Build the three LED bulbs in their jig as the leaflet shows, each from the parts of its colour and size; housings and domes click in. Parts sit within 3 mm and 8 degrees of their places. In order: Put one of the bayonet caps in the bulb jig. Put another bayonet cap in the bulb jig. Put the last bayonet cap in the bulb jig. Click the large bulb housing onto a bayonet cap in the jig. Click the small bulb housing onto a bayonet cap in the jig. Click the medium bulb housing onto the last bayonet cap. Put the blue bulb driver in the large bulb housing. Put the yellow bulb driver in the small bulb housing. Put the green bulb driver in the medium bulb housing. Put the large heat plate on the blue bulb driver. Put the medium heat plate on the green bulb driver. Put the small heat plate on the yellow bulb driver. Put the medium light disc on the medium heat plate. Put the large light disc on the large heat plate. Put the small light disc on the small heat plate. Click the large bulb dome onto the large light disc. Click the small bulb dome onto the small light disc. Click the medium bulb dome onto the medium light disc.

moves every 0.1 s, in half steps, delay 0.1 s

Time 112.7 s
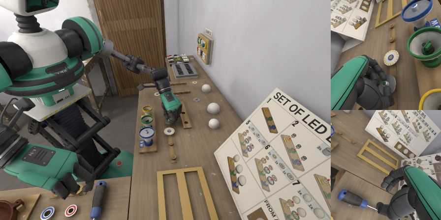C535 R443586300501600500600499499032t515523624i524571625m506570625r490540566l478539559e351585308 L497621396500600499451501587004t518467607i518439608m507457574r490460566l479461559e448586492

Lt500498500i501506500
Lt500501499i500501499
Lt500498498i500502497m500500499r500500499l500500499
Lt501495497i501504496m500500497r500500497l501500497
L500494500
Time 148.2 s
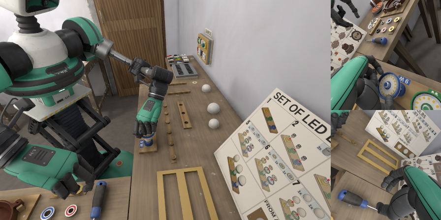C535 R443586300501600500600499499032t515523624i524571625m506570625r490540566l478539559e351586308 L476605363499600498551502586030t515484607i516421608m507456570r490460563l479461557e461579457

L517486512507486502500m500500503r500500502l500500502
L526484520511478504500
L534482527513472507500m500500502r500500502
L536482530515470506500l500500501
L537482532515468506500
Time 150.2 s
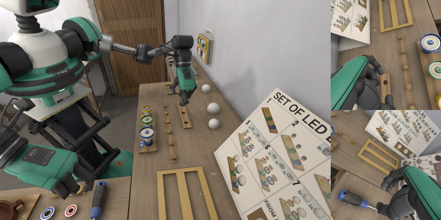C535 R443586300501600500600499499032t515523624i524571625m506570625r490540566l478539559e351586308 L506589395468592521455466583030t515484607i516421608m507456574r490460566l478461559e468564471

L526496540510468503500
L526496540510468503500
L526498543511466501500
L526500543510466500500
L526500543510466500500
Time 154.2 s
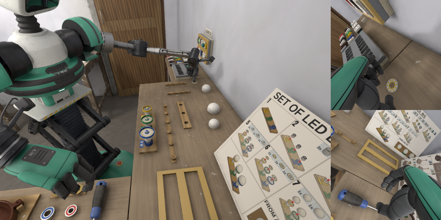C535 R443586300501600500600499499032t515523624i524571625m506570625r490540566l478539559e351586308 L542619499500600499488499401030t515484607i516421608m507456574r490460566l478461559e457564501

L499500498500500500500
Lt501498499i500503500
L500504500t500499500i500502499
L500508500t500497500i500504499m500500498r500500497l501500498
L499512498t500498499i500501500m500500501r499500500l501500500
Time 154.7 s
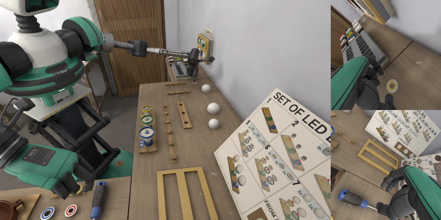C535 R443586300501600500600499499032t515523624i524571625m506570625r490540566l478539559e351586308 L541619499500600500488500401028t516483607i516423608m507456574r490460566l478461559e457564501

L499512498m500500501r500500501
L500510500l500500501
L502510499
L502512499t500501500
L499512498
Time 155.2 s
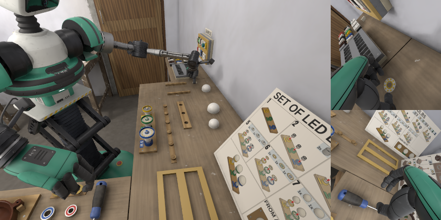C535 R443586300501600500600499499032t515523624i524571625m506570625r490540566l478539559e351586308 L542622498500600500488500401025t516481606i516424607m507456574r490460566l479461559e457566500

L499510498
L500510500
hold
L500498500t501500500
hold
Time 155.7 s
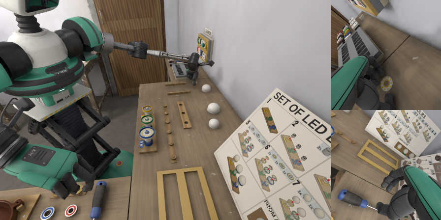C535 R443586300501600500600499499032t515523624i524571625m506570625r490540566l478539559e351585308 L542625498500600500488500401026t516482606i516425607m507456574r490460566l479461559e457566499

Li500500501
Lt499500500
Lt499500500
hold
Lt500499500i500502500
Lt501496500i501505500
hold
Lt501496500i501505500
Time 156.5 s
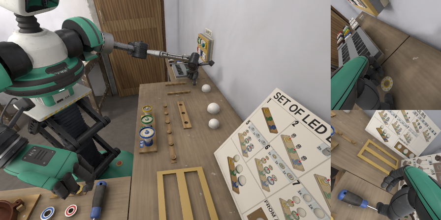C535 R443586300501600500600499499032t515523624i524571625m506570625r490540566l478539559e351586308 L542625498500600500488500401024t516481606i517427608m507456574r490460566l479461559e457566499

Li500505500
Li500505500
Lt500497500i500505500
Lt500497500i501505500
Lt500499500i500501500
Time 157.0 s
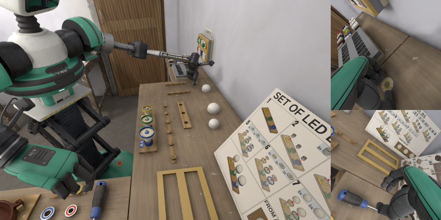C535 R443586300501600500600499499032t515523624i524571625m506570625r490540566l478539559e351586308 L542625498500600500488500401016t517477606i517434608m507456574r490460566l479461559e457566499

L500502500t500498499i501503498m500500499r500500499
Lt500497499i501504498m500500497r500500497l500500497
Ll501500497
Lm500500497r500500497
Lm500500497r500500497l501499498
Lt500498498m500500497l500500498
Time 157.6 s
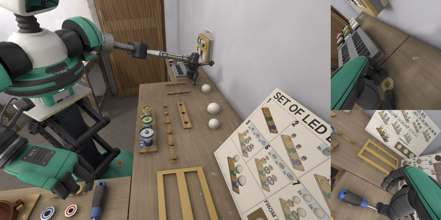C535 R443586300501600500600499499032t515523624i524571625m506570625r490540566l478539559e351586308 L542625498500600500488500401015t517475607i518434608m507456571r490460563l479461557e457566499

Lm500500497r500500497l500500498
Lm500500497r500500497l500500498
hold
L500504500m500500497r499499498l500499499
hold
hold
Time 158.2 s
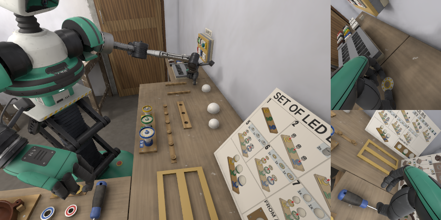C535 R443586300501600500600499499032t515523624i524571625m506570625r490540566l478539559e351586308 L542625498500600500488500401015t518475607i518434608m507456566r490460559l479460553e457566499

L500492500m500499499r500499499l500499499
L500482500498502501500
L498462497500516500500
L491446489500532500500
L477434470500538500500
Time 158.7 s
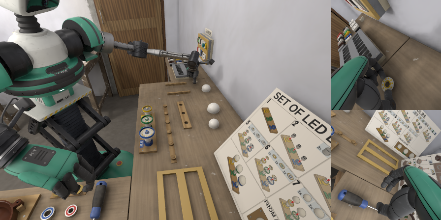C535 R443586300500600500600500499032t515523624i524571625m506570625r490540566l478539559e351586308 L542621498500600500484500401015t518475607i518434608m507455564r490459558l478459552e456565501

L462432448498540501500
L449438431498540501500
L442448419498540501500
L435460411498540501500
L433468408498540501500
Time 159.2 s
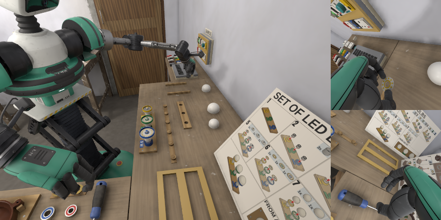C535 R443586300500600500600500499032t515523624i524571625m506570625r490540566l478539559e351586308 L531605484500600500450500413015t518475607i518434608m507455564r490459558l478459552e449557514

L430476407498540501500
L430480407498540501500e495486509
L430484407500540503500e501492502
L431488405500540503500
L431492405498540501500
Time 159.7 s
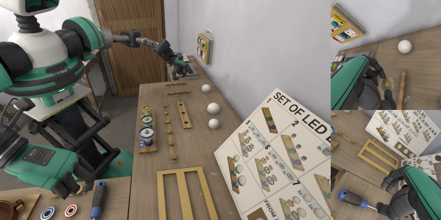C535 R443586300500600500600500499032t515523624i524571625m506570625r490540566l478539559e351586308 L515599463501600500425500434015t518475607i518434608m507455564r490459558l478459552e447553517

L431494405498540501500
L431496405498540501500
L431498405498540501500
L431502405498540501500
L429506406498540501500
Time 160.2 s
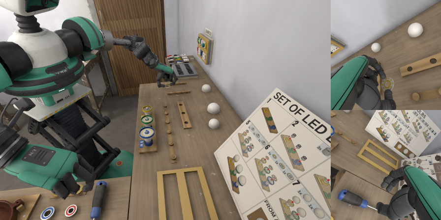C535 R443586300500600500600500499032t515523624i524571625m506570625r490540566l478539559e351585308 L494597435500600500405500469015t518475607i518434608m507455564r490459558l478459552e451560511

L430508407498540501500
L433512411500540500500e523534444
L441514422500540500500
L454516437498538501500
L468514456498532501500
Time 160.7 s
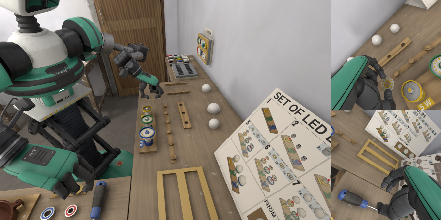C535 R443586300500600500600500499032t515523624i524571625m506570625r490540566l478539559e351586308 L478600414500600500400500501015t518475607i518434608m507455564r490459558l478459552e456570497

L479512473498524501500
L490506487
L496502495498504501500
hold
hold
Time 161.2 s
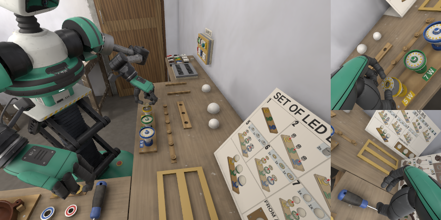C535 R443586300501600500600499499032t515523624i524571625m506570625r490540566l478539559e351586308 L472602405499600500402499522015t518475607i518434608m507455564r490459558l478459552e457572495

L500500503
L501504504499500498500
L501508504498500497500
L501510504496500498500
L500510503
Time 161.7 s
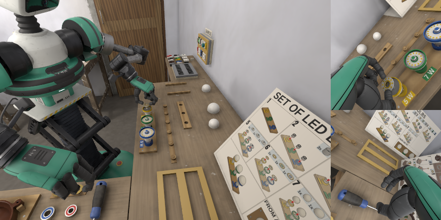C535 R443586300501600500600499499032t515523624i524571625m506570625r490540566l478539559e351586308 L472603406500600499403500522015t518475607i518434608m507455564r490459558l478459552e456572496

L501508502
L500508500
L500508500
L500508500
L500508500
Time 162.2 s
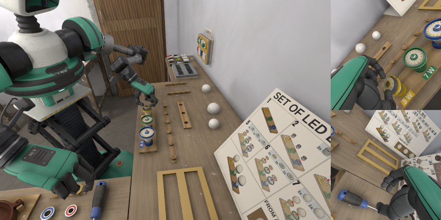C535 R443586300501600500600499499032t515523624i524571625m506570625r490540566l478539559e351586308 L472606406500600497403501522015t518475607i518434608m507455564r490459558l478459552e455573498

L500508500
L500506500
hold
hold
Lr500499500
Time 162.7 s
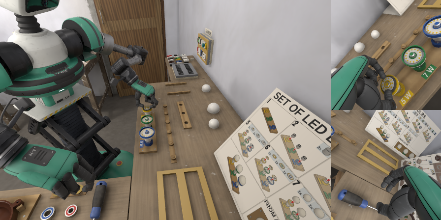C535 R443586300501600500600499499032t515523624i524571625m506570625r490540566l478539559e351586308 L472607406500600497403501522015t518475607i518434608m507455564r490459558l478459552e454573498

Lt500499499i500502499
Lt500501500i500499500r500501500
Lr500501500
Lt500502500i500498500
Lt499504500i499494500m500501503r500500502l500501502
Lt499502500m500500506r500501504l501502503
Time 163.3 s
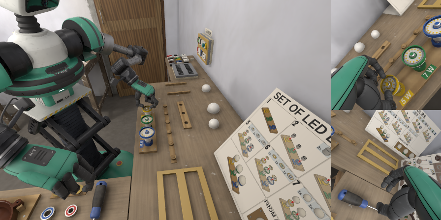C535 R443586300501600500600499499032t515523624i524571625m506570625r490540566l478539559e351586308 L472607406500600497403501522018t518477607i518432608m507455564r490459558l478459552e454573498

Lm500500506l501502503
Li500499499m500500506l501502503
Lm500501505r500500502l500501503
Lr500500502l500500502
Lr500500502l500500502
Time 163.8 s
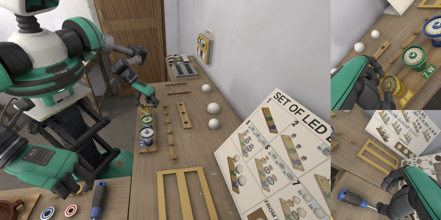C535 R443586300501600500600499499032t515523624i524571625m506570625r490540566l478539559e351586308 L472607406500600497403501522021t517478607i517428607m507456572r490460562l479462557e454573498

Lr500500502
Lr500500502
L500496500r500500502l500499501
L500488500
L500476500
L500464500
L500464500
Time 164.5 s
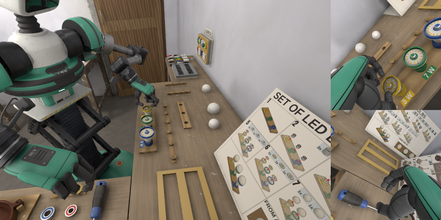C535 R443586300501600500600499499032t515523624i524571625m506570625r490540566l478539559e351586308 L472605406500600497403501522021t517478607i517428607m507457574r490460566l479461559e455572498

L497474500
L499484498
hold
hold
hold
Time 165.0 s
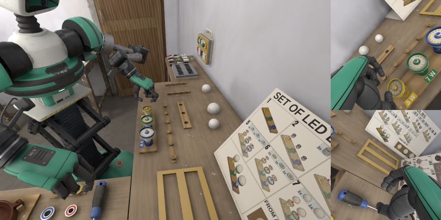C535 R443586300501600500600499499032t515523624i524571625m506570625r490540566l478539559e351586308 L472599406500600497403501522021t517478607i517428607m507457574r490460566l479461559e456571496

Lt500501501i499499503m500500501
Lt501506509i500491512m499498514
Lt501518516i501479517m498488534
Lt499528515i505472513m499458547
Lt500526508i506481505m501445535
Lt498516500i506493500m502451515
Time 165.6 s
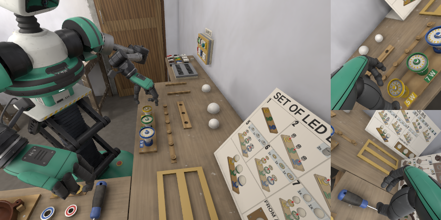C535 R443586300501600500600499499032t515523624i524571625m506570625r490540566l478539559e351586308 L472599406500600497403501522070t517501624i519400626m505432619r490460566l479461559e456571496

Li503497499m501473502
Lt498502499
hold
hold
L519494505502502499500t500491501i500503500m500504499
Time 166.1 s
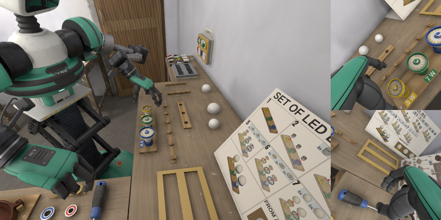C535 R443586300501600500600499499032t515523624i524571625m506570625r490540566l478539559e351586308 L472599406500600497403501522096t515512623i523397625m506394626r490460566l479461559e456571496

L542490508t500490501i500509500m500510499
L566486510500504500500t500491501i500509500m500512500e504474518
L581486510500506500500t500493501i501506499m500506501e503470520
L597486513500508500500i501501499m500506500
L606488516500508500500t500496501i500499500m500501500
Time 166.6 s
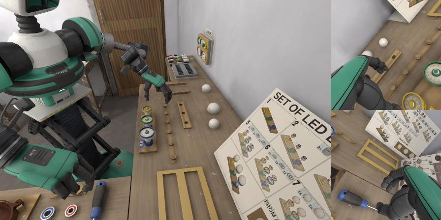C535 R443586300501600500600499499032t515523624i524571625m506570625r490540566l478539559e351586308 L487597408500600498403501526078t515500624i524408626m506405626r490460566l479461559e457567499

L611494515500506500500t500493500i500501500m500503500r500499498l500500498
L611496515499506498500t500501500i500501500m500501500r499500500l501500500
L611500515499508498500t500498500i500503500m500503500r500500499l501500500
L612504517500508497500t500503500i500501500m500501500r500500501l500500501
L611510515500506497500r500500501l500500501
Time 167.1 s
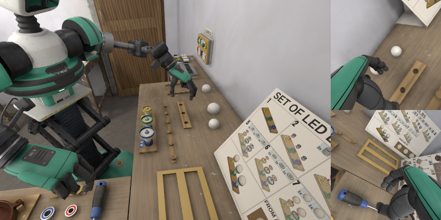C535 R443586300501600500600499499032t515523624i524571625m506570625r490540566l478539559e351586308 L516596412499600499406500533072t515496625i524409626m506409625r490460565l479461559e458564499

L609516516502506499500
L608520515500506500500
L604526513499506498500
L588532512500506497500
L570532509500506497500
